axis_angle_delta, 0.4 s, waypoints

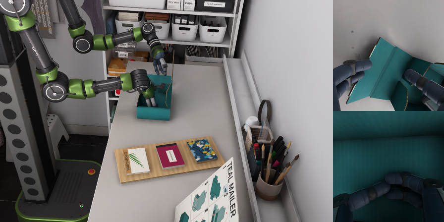R 556 -32 2, 31 11 -94, 6 -99 -10, 0, tips 0 -6 127, 12 4 130, -12 3 125. L 585 179 63, 28 -28 -92, 36 -86 37, 59, tips 0 35 133, 12 -34 134, -12 -48 140. Base. Camera 608 -1318 923, 0 81 -59, 100 3 5

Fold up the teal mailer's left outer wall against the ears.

right position: -0.1 0.2 -1.3; rotation: 1.00 -0.03 0.01 0.8; gripper: 0.0; thumb: 0.0 1.3 -0.9; index: 0.0 -1.2 -0.7; middle: 0.0 -0.9 -0.1
left position: -1.1 -1.8 -0.6; rotation: -0.37 -0.08 -0.93 11.9; gripper: 2.1; thumb: 0.0 -2.0 -0.3; index: 0.0 1.4 0.1; middle: 0.0 2.8 -0.5
base: 0.0 0.0 0.0
